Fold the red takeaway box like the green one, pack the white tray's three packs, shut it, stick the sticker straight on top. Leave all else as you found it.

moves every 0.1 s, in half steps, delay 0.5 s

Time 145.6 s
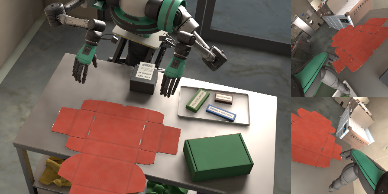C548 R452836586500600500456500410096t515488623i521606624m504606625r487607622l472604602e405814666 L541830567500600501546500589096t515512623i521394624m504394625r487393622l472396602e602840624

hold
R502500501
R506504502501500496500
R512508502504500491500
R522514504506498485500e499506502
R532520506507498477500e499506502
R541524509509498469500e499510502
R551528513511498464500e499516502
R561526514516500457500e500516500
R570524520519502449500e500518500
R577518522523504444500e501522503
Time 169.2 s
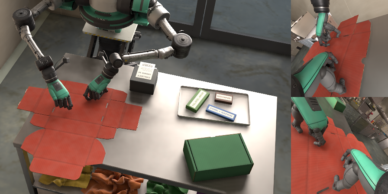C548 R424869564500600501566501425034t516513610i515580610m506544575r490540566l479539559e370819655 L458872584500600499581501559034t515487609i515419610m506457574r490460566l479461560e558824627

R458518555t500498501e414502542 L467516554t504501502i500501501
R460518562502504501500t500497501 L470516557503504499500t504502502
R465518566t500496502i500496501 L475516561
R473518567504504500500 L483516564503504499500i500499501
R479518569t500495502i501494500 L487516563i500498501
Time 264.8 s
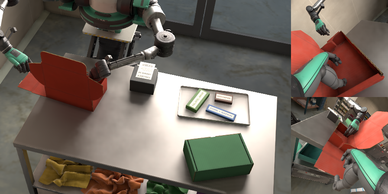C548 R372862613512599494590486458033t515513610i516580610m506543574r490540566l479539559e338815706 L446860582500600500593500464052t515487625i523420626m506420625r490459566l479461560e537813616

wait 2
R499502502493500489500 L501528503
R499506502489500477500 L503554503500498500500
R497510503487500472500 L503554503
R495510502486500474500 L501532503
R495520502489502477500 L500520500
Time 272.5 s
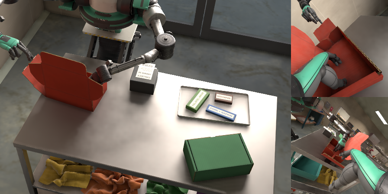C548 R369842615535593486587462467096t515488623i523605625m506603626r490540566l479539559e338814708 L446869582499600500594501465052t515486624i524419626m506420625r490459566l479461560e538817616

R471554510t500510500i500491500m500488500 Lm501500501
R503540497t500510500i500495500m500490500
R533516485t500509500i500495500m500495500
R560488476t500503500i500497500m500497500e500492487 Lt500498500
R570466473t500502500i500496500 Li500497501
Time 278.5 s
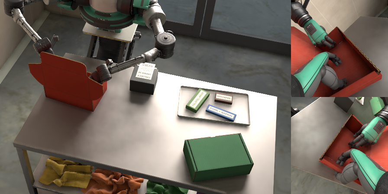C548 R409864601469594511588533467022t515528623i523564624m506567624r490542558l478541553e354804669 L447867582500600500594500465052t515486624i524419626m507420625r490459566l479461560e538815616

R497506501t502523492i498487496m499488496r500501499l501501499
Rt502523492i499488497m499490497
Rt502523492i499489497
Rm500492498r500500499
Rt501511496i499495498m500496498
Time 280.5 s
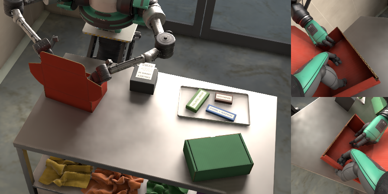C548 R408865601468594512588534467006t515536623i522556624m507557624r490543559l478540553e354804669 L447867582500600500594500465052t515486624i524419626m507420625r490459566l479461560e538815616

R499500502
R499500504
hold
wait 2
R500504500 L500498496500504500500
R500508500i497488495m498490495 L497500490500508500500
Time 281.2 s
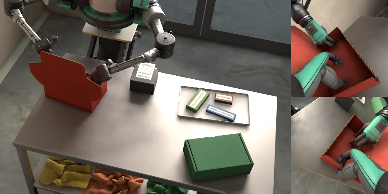C548 R408865602468594512588534467005t516536623i524556624m507557624r490544557l478542551e354804670 L447867582500600500594500465052t515486624i524419626m507420625r490459566l479461560e538815616

R500514500 L496506492
R500516500t502520492i498491497m499493497 L500516496
R500506500502504501500t501507498i500497499m500498499 L501522498
R498494499502508501500t501500500i501501500m501501500 L501522498
R496480500500506496500t500499500i501502500m501502500 L501522498m499500500
R496466500495502490500t501499500i500502500m501502500 Lm499499500
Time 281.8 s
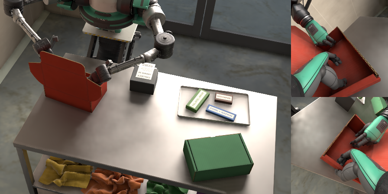C548 R408865602468594512588534467005t516536623i523556624m506556624r490544556l478542550e354804670 L446867581500600500592500462052t515486624i524420626m507420625r490459566l479461560e536816616

R494458500489500477500i500501500
R491462501486500469500t500499500m500501500 Lt499500500
R489472502485500465500
R489482500486500463500e472516547 Lt499500501
R489492500486500463500e474522546
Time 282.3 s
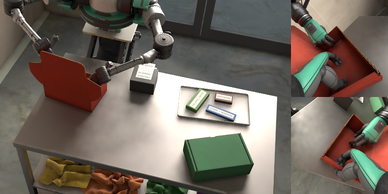C548 R408863602471595512588532464009t516534624i524558624m507558624r490544556l478542550e353804671 L446869581499600500592501462052t516487624i524420625m507420625r490459566l479461560e536817616

R489498500486500463500t499500501i500502501m499502501r500497510l501497509 Li500499500
R491506501486500463500t499502501
R490510498485500465500t499503501
R492512499489500477500t500505500 Lt498500500i499498500
R496510499496500488500t500505500
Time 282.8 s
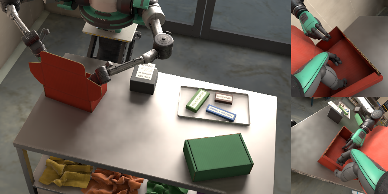C548 R407856603498600500592502462012t516533623i524560625m507560624r490543556l478542550e345808683 L446869581499600500592501462052t515487624i524420625m506420625r490459566l479461560e535817616

R499510497500500494500t500505500 Lt498499500i499498501
R500510496500500496500t500504500
R499506497t500502500i499498500 Lm501500501
Rt501510496i499493498m500495498r500500499l500500499
Rt502521491i498488496m500490496r500500497l501500497
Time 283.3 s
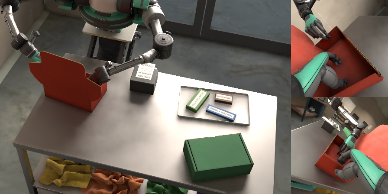C548 R407857603524596489589473463011t515536624i524563626m506563625r490540566l479539559e342815691 L446869581500600500592500462052t515487625i524420625m506420625r490459566l479461560e535817616

Rt504528486i497484494m500486494 Li500497500
Rt504526487r500500497
Rt504526487m499487494r500500497l501500497
Ri498484494
Rr500500497
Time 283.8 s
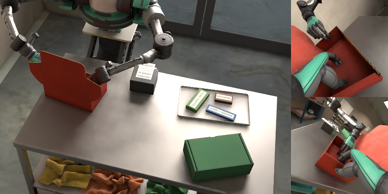C548 R407858603527596489588471463007t515540624i524561626m506562625r490541566l479539559e342816692 L446868581499600500592501462052t515487625i524421626m506420625r490459566l479461560e536817616

R500500494r500500497l500500498
hold
R500500494
Ri497485494r500501498l500501499 Li500497500m499500500
Lt497499499
Li500496500
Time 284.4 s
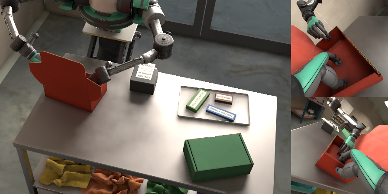C548 R407858603527596489588471463004t515542624i524560625m506561625r490540560l479539554e342816692 L446869581499600500592500462052t515487625i524420625m507420625r490459566l479461560e536817616

R500504494
R500510494t503526487r499501499l500501499 L503522497i500496501
R500518496
R500524496 Lt498499501
R500530494m499487494r500501499l500501499 Lm501501501
R498536493 Li501496501
R500538494
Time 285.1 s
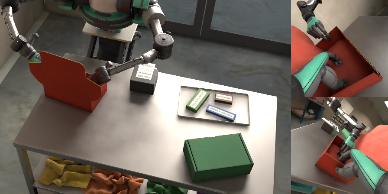C548 R407858603527596489589471464004t515541624i523560625m506561625r490541557l479540552e342816691 L446869581499600500592501462052t515487624i523420625m506419625r490459566l479461560e536817616

Lt499499500
hold
Lt500499500i502495500m500499500
hold
hold
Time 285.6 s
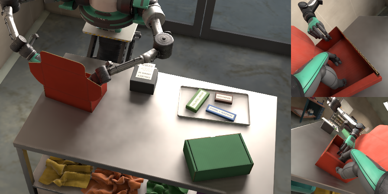C548 R406859603527595487588470464003t515544622i523562626m506562625r490542556l478542550e342817692 L446868582499600500592501462051t514487625i523420626m506420626r490459566l479461560e536817616

R503534493505500504500t502518493i498487496m499489496r500501500
R505536493506500507500t501514495i499489497m500491497
R505536493507500509500t501510496i499490497m500492497
R505532491507500509500t501508497i499491497m500493497
R507526494505500508500t501507498i499493498m499494498 Lt501500500i501497500
R507528494505500508500t500507498m499495498
Rt500506498i499494498 Li501498500
Rt500506498m500496499 Lm500499500
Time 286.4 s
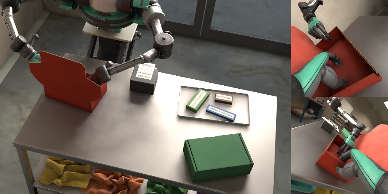C548 R406861603525596489589472463004t515543623i524562626m506563625r490543556l478542550e342817691 L446868582499600500592501462052t514486625i524419626m507420625r490459566l479461560e536817616

hold
Ri499495499l500500501
Rt500506499m500497499
R503522497 Lm499499500
R503516497r500500502l501500501
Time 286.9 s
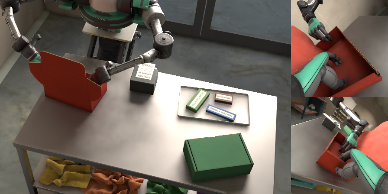C548 R407861602520597489590477462005t516541623i524561625m506562625r490543555l478542550e342816690 L446869581499600499592501462052t515487624i524419625m507420625r490459566l479461560e536817616

R503510497t500506498e504492491 Li500499500
R503502497506498502500
R503500497i499496499
hold
R501502496
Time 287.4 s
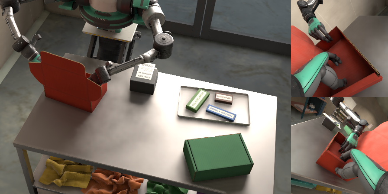C548 R407861602520597489590477462006t515540624i524561626m507562625r490543555l478542551e342816690 L446869581499600500592500462052t515487624i524419625m506419625r490459566l479461560e536817616

Li499500501m501500501
hold
Rt502515494i499493497m499495498r500499502l500499501 L503516499
Rt503524489i499489496m499491496r500499501 L503506499i499500500
R503502497500498500500t504528487i498487495m499489495 L506502500499498497500
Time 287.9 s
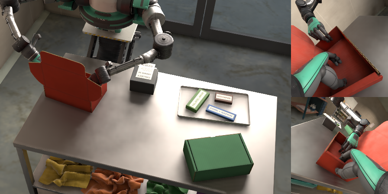C548 R407861602519598492590479463006t515539624i523560626m507561625r490543556l478542552e343815689 L446869581500600500592500462053t515487624i524419625m506419625r490459566l479461560e536817616

R510500497500494500500r499501499l500501499 L513502505499494497500
R516500497500492500500t503526488 L520502510500492500500
R518500498500490500500i498486495m500489495 L525502514500490500500
R518500496500488500500r500500499 L529502515500488500500
R518500496501486498500 L529502515501486498500i500501500
R518500498501488498500 L525502514501488498500
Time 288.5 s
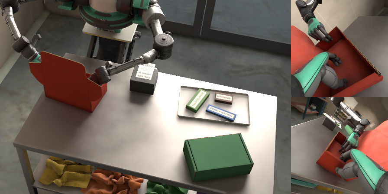C548 R407861602519598492591479463004t515541624i524560625m506560625r490542558l478541553e343815688 L446868581500600500593500462052t515486624i523419626m506420625r490459566l479461560e537817616

R516500497500490500500 L521502512500490500500m500501500
R511500498 L514502509500494500500
hold
hold
L500502500
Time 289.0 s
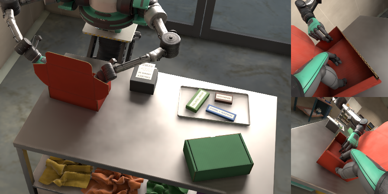C548 R412861601520598494594479473004t516541624i524560626m507560625r490543556l478542551e345816683 L453868585500600500596500472052t515486624i523419625m507419626r490459566l479461560e546816619

Li501499500
hold
R499500502 Lm499500499
R499502504
hold
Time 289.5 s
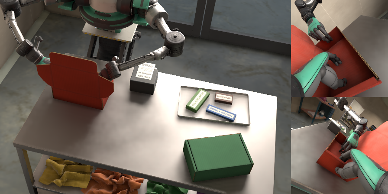C548 R414861601520598495595479476004t516541624i524560626m507560625r490543556l478542551e346816682 L455868586500600500597500475051t515486624i523420625m507420625r490459566l479461560e549816620

Li499501500
Lm501500501
hold
R500500500t502518492i498490496m499492496 L500504500
Rt500505498i499497499m500498499 L500508500
R500496500t500499500i500501500m500501500 L500514500
R500490500t500499500i500501500m500501500 L501518498i500501500m500499500
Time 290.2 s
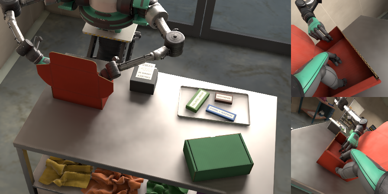C548 R413861601520598494595479476004t516541624i524560626m507560625r490543556l478542551e346816682 L455868586500600500597500475052t515486624i524419625m506420625r490459566l479461560e549816620

R500482500t500499500i500502500m500502500 L503522499
R501472498t500498500i500502500m500502500 L503524499
R501464498t500491500i500506500m500506500r500499502l500499501 Lt499500500
R501452498t500485500i500510499m500511500r500500504l501498503 Li499501500
R499444497t500481500i500514499m500516500r500499504l501498505e502474494 Lt499499500m500498500
R500438496t500482500i500514500m500515500r500498507l501499503
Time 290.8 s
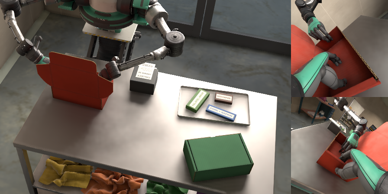C548 R413860601520598495595479476008t515539624i524562626m507562625r490543556l478542551e346816682 L455869586499600500597500475052t515487624i524420625m507421625r490459566l479461560e549816620

R496442499503502499500i500508500m500509500 Lm500498501
R477460504510510491500m499502500r500499504l500500502
R455480507517518483500r500500502 Li500501501
R441492508520524480500 Lt500499500
R443492511522526481500m500499500r500500501l500500502
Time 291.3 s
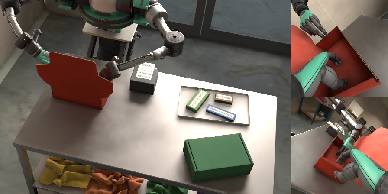C548 R413848602520598494595479476038t515523624i524575625m507576625r490542560l478540555e346811682 L455869586500600500597500476052t515487624i524420625m506420625r490459566l479461560e549816620

R445492511522526481500
R445492511520524480500l501500501 Lt500498501
R443492511520524480500l501500501e488498538
R443492511522524481500
R446492508522524481500l500499501 L503524499t500498500
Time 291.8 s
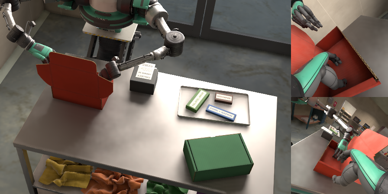C548 R405840604530595502588473461052t515514624i524580625m506581625r490540565l478540557e342811689 L455869586499600500597501476052t515488624i524420625m506420625r490459566l479461560e549816620

R450494503522524482500
R456492492520526482500
R463492480520526480500
R470492465520524480500
R478492456522524481500 Li499500500m499498500
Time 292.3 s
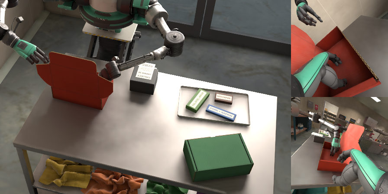C548 R392837608548587510571468438052t515514624i524580625m506580625r490540566l479540559e340812699 L455868586499600500597500476052t515487625i524420626m506420625r490459566l479461560e549816620

R483490449522524481500 Lt499497500i500499500
R486490446520526480500
R487492444520526482500
R489494445520526482500e508512473
R493498444520526480500e509518471 Le500500500
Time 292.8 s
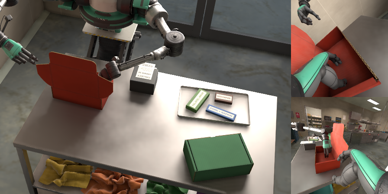C548 R383835605564576512550471419052t515514624i524580625m506580625r490540566l478539560e340813699 L455869586499600500597501476052t515487625i524420626m506420625r490459566l479461560e549816620

R496502443520526480500e511522472 Lm500500501
R498500444520524480500e512518473 Lt500497500
R499504444520524482500e512518473 Lm501500501
R503504446520526480500e511516476
R513506447520524482500
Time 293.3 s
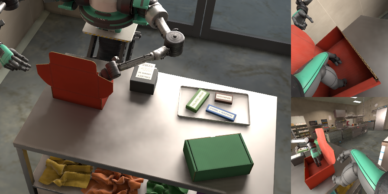C548 R380831592578561509526480406052t515514624i524580625m506580625r490540566l478539560e342815691 L455869586499600500597500476053t515487624i524420625m506419625r490459566l479461560e549816620

R542504451513518488500
R563502457507510494500 Li499500500
R548502473
R519502488 Lt499497499m501500500
hold
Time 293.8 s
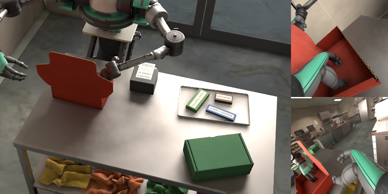C548 R381831578589546500502496400052t515514624i524580625m506580625r490540566l478539560e345819684 L455869586499600500597501476053t515487625i524420625m506419625r490459566l479461560e549816620

Lm500501500
Lt499496500
hold
R500502496 Lm500501501
R498504493
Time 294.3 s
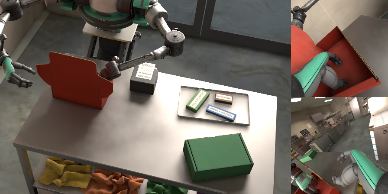C548 R390831571591542497496500400052t515514624i524580625m506580625r490540566l478539560e347819681 L455869586499600499597501476053t515487624i524420625m506419625r490459566l479461560e549816620

Lt499495501
hold
R499502497 Li500499501
hold
R508502501
R526500505500502500500
